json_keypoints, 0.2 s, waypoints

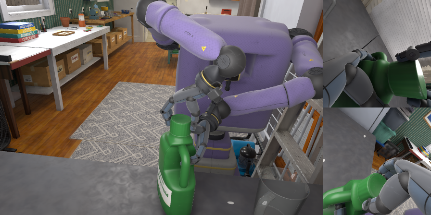R 531 -178 274, 0 2 -100, -34 -94 -1, 50, tips 18 7 106, 26 72 107, 7 72 107. L 527 -179 208, 40 -92 0, -75 -33 58, 83, tips 17 20 99, 26 -100 102, 7 -100 102. Camera 1070 -185 579, -89 -8 -44, -11 99 4
{"right": {"points": [531.6, -179.7, 393.9, 543.0, -144.9, 274.4, 519.6, -210.6, 273.4], "thumb": [18.5, 6.8, 105.9], "index": [26.3, 72.1, 106.8], "middle": [7.2, 72.1, 106.8]}, "left": {"points": [479.6, -69.1, 208.7, 488.5, -196.0, 237.7, 565.5, -162.6, 178.6], "thumb": [16.9, 19.7, 99.1], "index": [26.3, -99.7, 101.7], "middle": [7.2, -99.8, 101.7]}}

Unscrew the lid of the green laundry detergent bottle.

{"right": {"points": [530.6, -178.7, 396.0, 539.3, -150.3, 276.6, 521.2, -201.8, 275.5], "thumb": [18.9, 40.1, 98.7], "index": [26.3, 48.1, 100.4], "middle": [7.2, 58.1, 104.4]}, "left": {"points": [480.1, -69.7, 209.0, 488.6, -196.5, 238.5, 565.8, -163.6, 179.5], "thumb": [17.0, 15.7, 102.1], "index": [26.3, -96.2, 104.6], "middle": [7.2, -100.8, 101.3]}}
